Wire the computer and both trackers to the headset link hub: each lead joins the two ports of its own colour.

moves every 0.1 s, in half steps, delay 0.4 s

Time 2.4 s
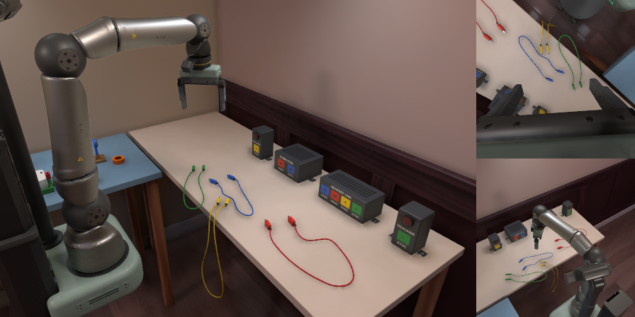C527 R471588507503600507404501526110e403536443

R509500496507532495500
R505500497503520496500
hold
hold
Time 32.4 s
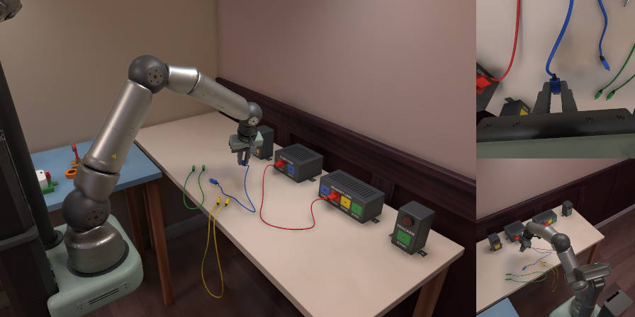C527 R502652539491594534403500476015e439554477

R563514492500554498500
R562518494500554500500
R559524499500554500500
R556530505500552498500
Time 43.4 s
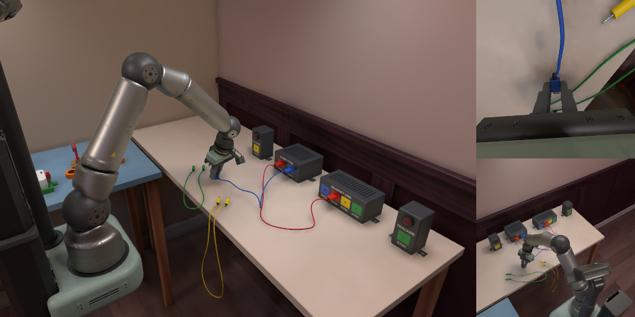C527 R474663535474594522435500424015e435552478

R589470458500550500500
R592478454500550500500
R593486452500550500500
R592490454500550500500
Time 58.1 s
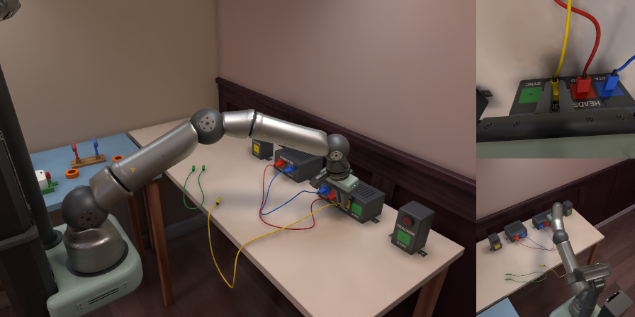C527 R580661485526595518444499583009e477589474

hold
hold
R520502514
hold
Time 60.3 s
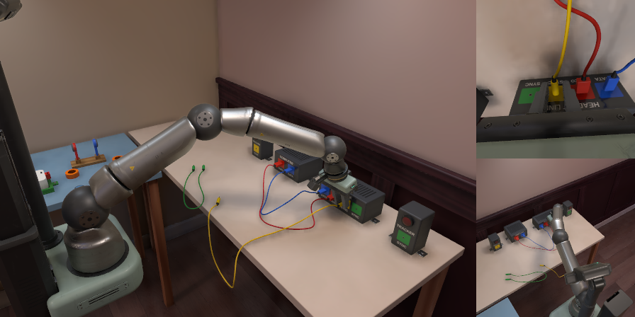C527 R580662485529594519444500583022e475586474

R425454518500480502500
R407462519500476502500
R401474520500476500500
R398482521500476500500
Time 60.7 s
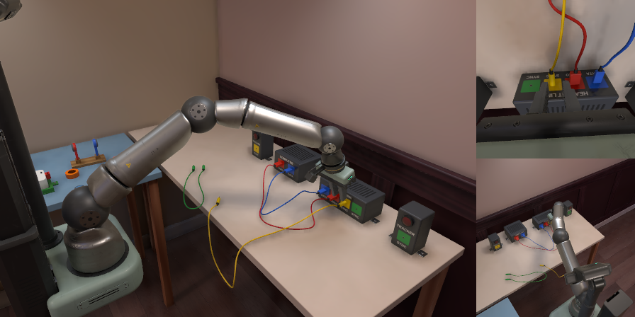C527 R575652485529594521441500580022e471580474

R398488523500476502500
R398492521500476502500
R398496521500476502500e432454485
R396500523500474502500e434458483
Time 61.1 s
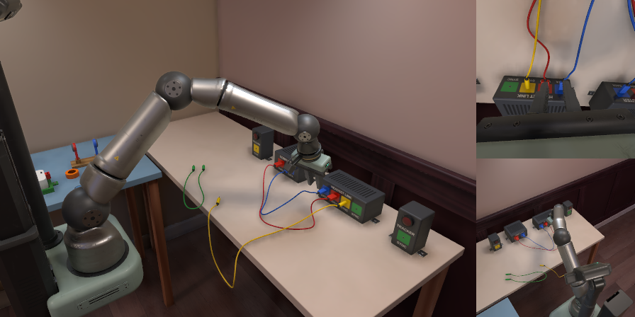C527 R555645489525593526428500569022e456564474

R396504523498474502500
R398506521498476500500
R400512522500476502500
R400516522500476502500
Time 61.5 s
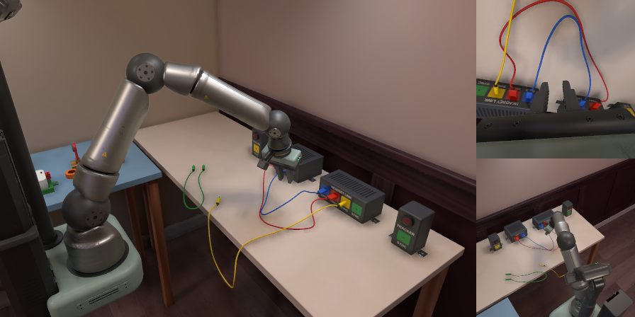C527 R532643494519594530416500554022e441551471

R400520522500476502500
R401526520500476500500
R404534520500476500500
R415540518500478502500
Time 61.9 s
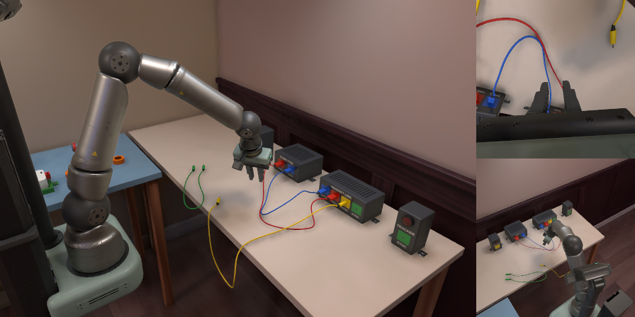C527 R509646498513594532407500537022e427543464

R436544514500480502500
R460542507500482500500
R481532503500486500500
R494520501
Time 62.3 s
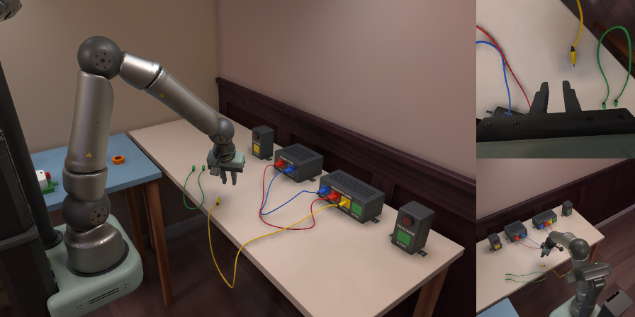C527 R487652503507594534402501519022e418539458

R498508502500498502500
hold
hold
hold
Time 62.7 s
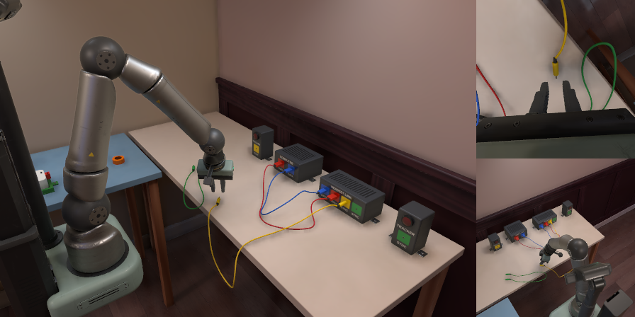C527 R480660504503594534400500508022e419540459

R499512496500502500500
R500524492500504500500
R499530494500504500500
R499530496500504498500
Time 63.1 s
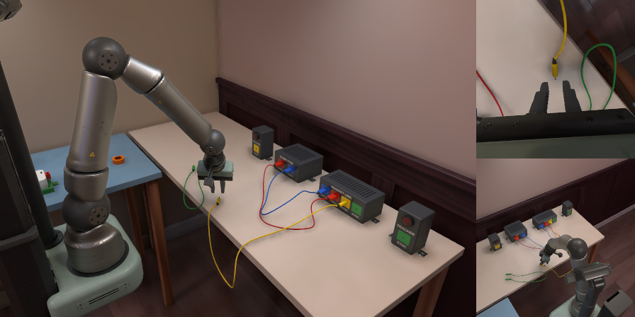C527 R479661504502594534400500507022e420540460

R500528498
R500522498e511508516
R500516500
R500512502
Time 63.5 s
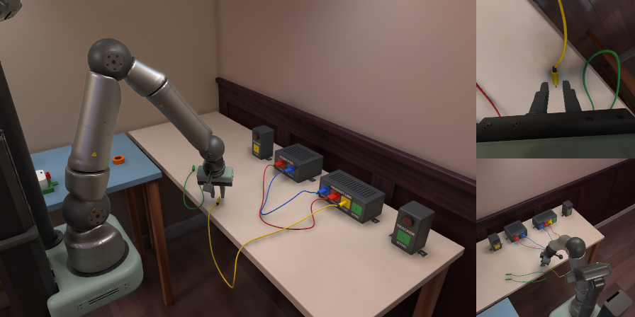C527 R479666503503594534400500510022e422541462

R500508500
hold
hold
R500504500500500500478
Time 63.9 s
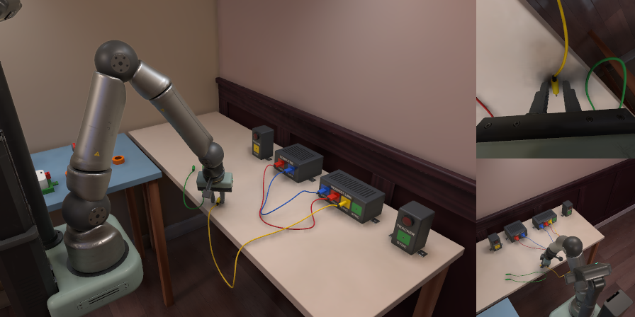C527 R479670503504594534401500510022e425543465

hold
hold
hold
hold
hold
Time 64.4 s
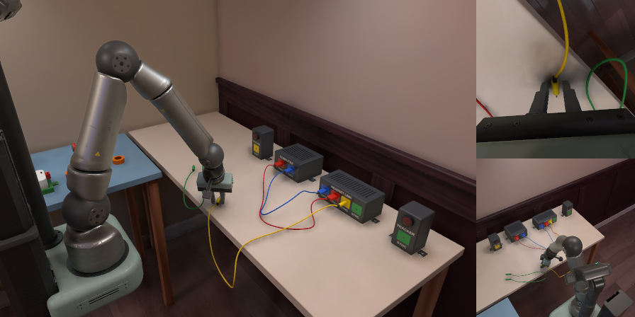C527 R479671503504594534401500510022e426543465

R502490500
R502474502500502500500
R503452507500506500500
R505438517500512502500
R511430539500518502500
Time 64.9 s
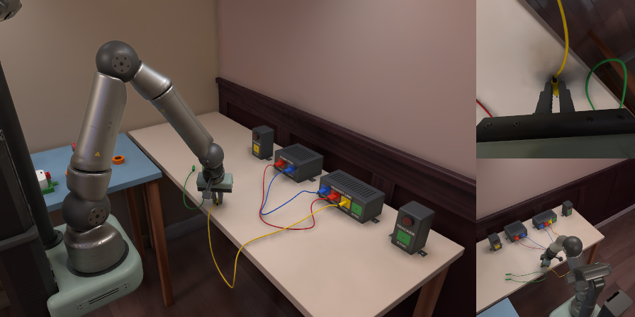C527 R479671503504594534401500510010e426543465

R519432561500522502500
R524442576502526502500
R526456586502526502500
R527468593502526502500
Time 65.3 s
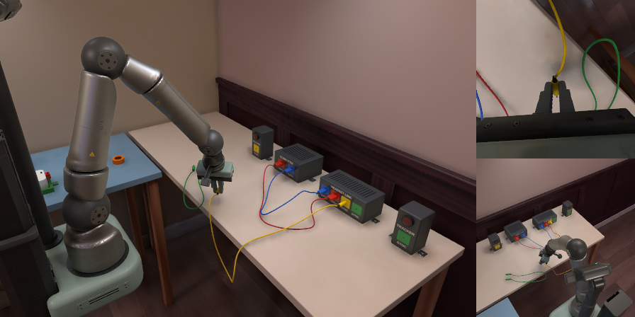C527 R480659506505594534401500517010e419540461

R529478595502528502500
R528488597502528500500e503526572
R526496599502526500500e502532576
R526504599502526500500e506540576
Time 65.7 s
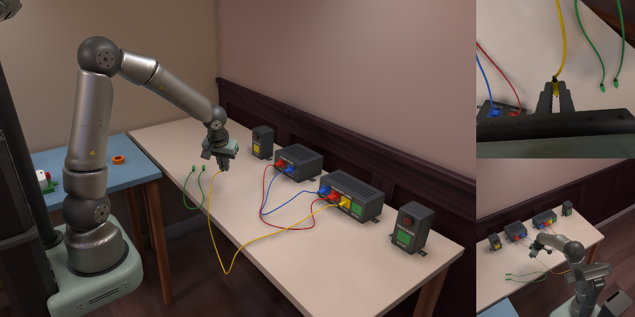C527 R485647523510594533406498535010e416540464

R528510597504526501500e509546579
R528518597504526501500
R531526593502526500500
R535538586502526500500
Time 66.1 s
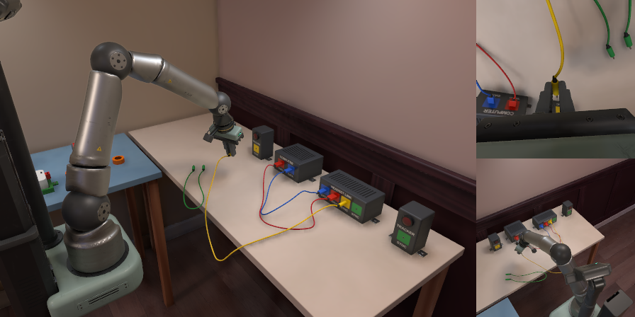C527 R491645545516594530416497554010e417546479

R536544580504526501500
R535544564504524501500
R532540545502520500500
R526530525502514500500
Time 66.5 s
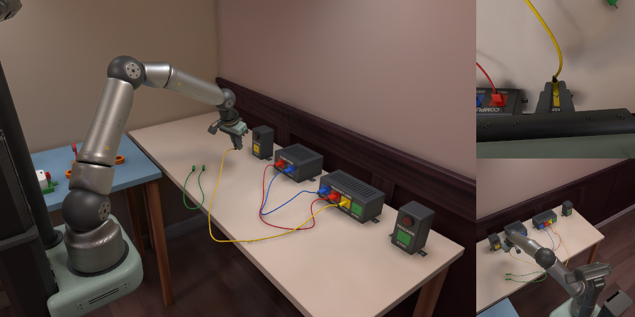C527 R498650566521594528429495570010e419558497

R518522514502510500500
R509510506
hold
hold
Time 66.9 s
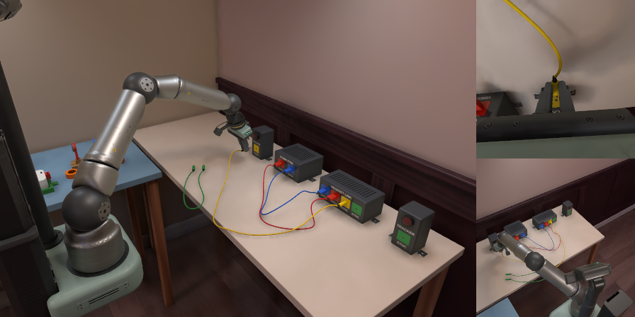C527 R505659579524594525441493581010e423573510

R506500503500502500500
R513500509
R515500509
R511500508
R509500508
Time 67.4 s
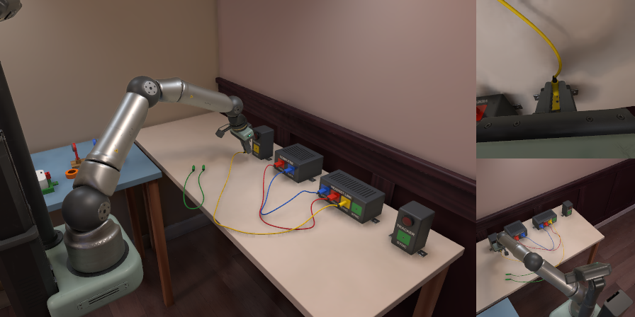C527 R507661580525593525444493583010e425576512

R511500506
R511500506
R513500509
R513500509
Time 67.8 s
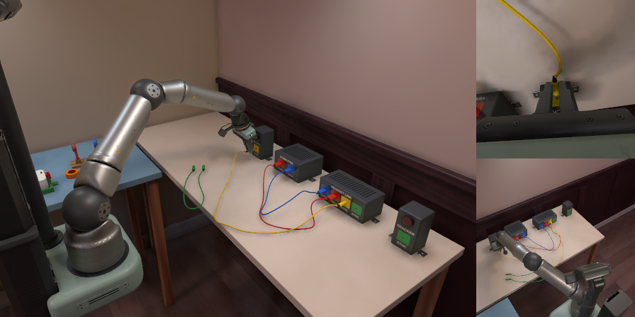C527 R509661582525593525445493583010e427579513

R513500509
R513500509
R514500511
hold
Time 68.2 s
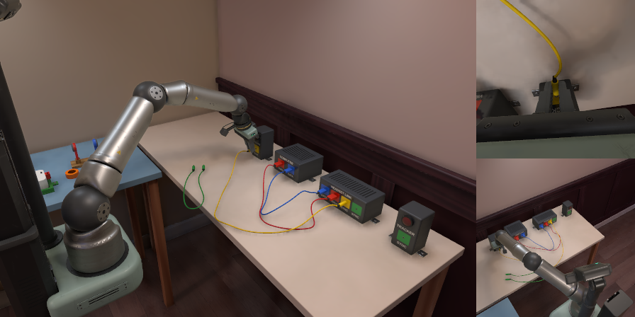C527 R511661583525594524445493583010e429581514

hold
R518500512505500495500
R522500514
R524500515503500496500
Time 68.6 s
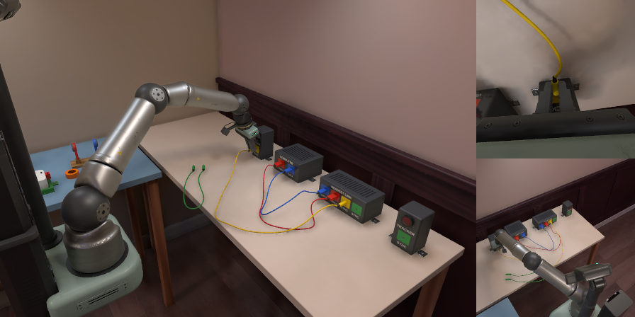C527 R511661584524594524445493583010e430582514

hold
R518500512
R518502512506500491500
R518502512505500493500
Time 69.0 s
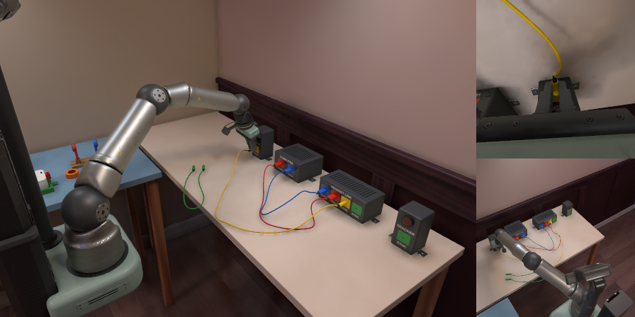C527 R512661584523594524445493583010e431583515

R518500512
hold
hold
R520500512
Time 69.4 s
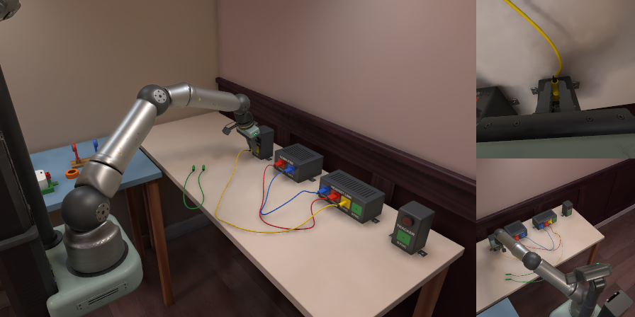C527 R512661584524594524445493583010e431584515

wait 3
R515500509
R509500506
R504500501
R500500498
R498500498
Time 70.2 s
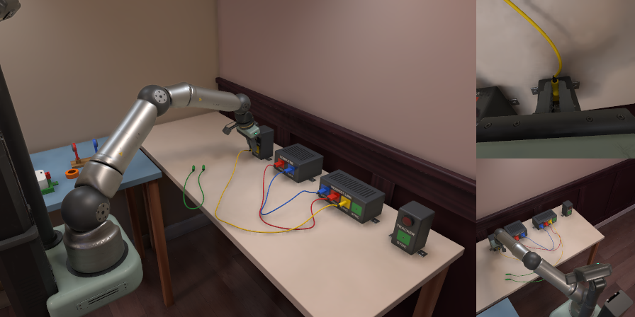C527 R512661584523594523445493583010e432584515

hold
hold
R498500498500500500512
hold
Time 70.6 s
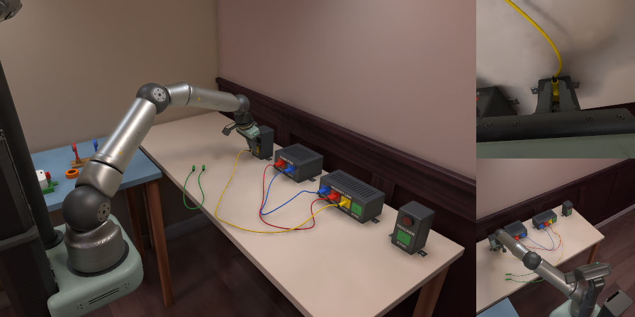C527 R512661584525594525445492583010e431582514

hold
hold
R500492500e493502503
R497478495
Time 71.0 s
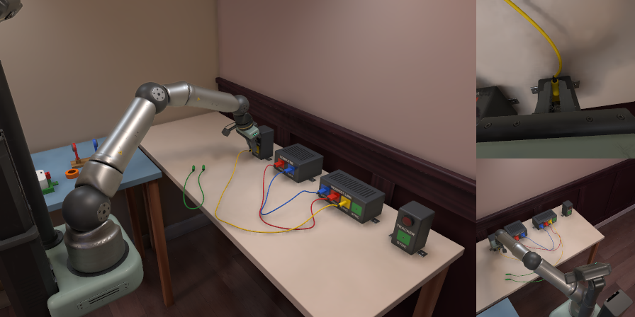C527 R512662584525593526445492583022e430582514

R489460492498494500500
R480442490498484500500
R458440484498472500500
R432444473498460500500
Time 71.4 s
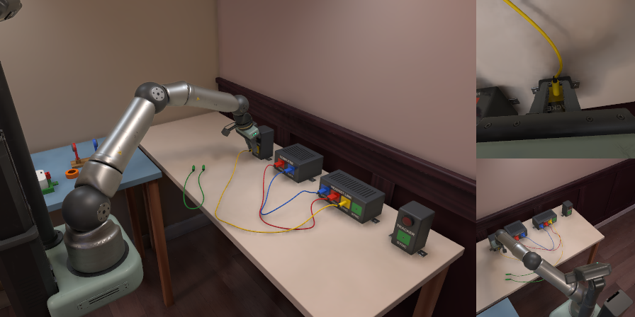C527 R512661584526593526445492583022e429582514

R411458465498454498500
R402476461496452497500
R397494462496452497500
R400508461496452497500e466448445
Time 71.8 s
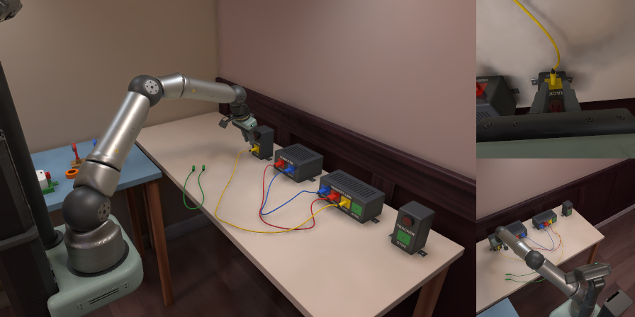C527 R507650581523593527435494576022e426573509

R402524461498452500500e472460452
R405540464498452500500
R422550469498454498500
R445556479498458498500
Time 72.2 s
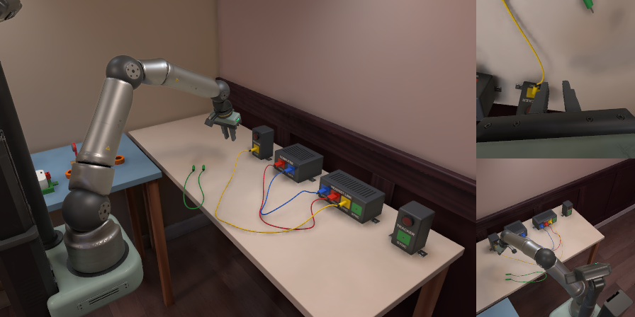C527 R486644573514593533412496547022e417556495

R468552488498466498500
R485540493498476498500
R494522497500486500500
R500508500500494500500
